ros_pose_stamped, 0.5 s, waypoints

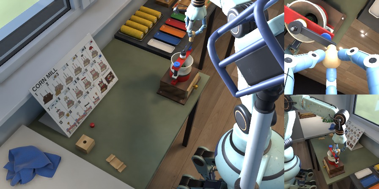R 359 -303 298, -1 6 -100, 0 -100 -6, 25, tips 0 -20 146, 18 9 145, -19 10 146. Base. Camera 20 762 1190, 31 -54 -78, -86 -50 0
pose: {position: {x: 0.3595, y: -0.3033, z: 0.2976}, orientation: {x: -1.000, y: -0.002, z: 0.006, w: 0.030}}
gripper: {position: 0.0249}
thumb: {thumb_x: 0.0000, thumb_y: -0.0201, thumb_z: 0.1455}
index: {index_x: 0.0178, index_y: 0.0093, index_z: 0.1455}
middle: {middle_x: -0.0185, middle_y: 0.0101, middle_z: 0.1456}
base: {forward: 0.0000, left: 0.0000, turn_left: 0.000}

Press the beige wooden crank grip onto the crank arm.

pose: {position: {x: 0.3590, y: -0.3025, z: 0.2855}, orientation: {x: -1.000, y: -0.002, z: 0.006, w: 0.030}}
gripper: {position: 0.0100}
thumb: {thumb_x: 0.0000, thumb_y: -0.0095, thumb_z: 0.1407}
index: {index_x: 0.0038, index_y: 0.0033, index_z: 0.1385}
middle: {middle_x: -0.0040, middle_y: 0.0023, middle_z: 0.1380}
base: {forward: 0.0001, left: 0.0000, turn_left: 0.000}
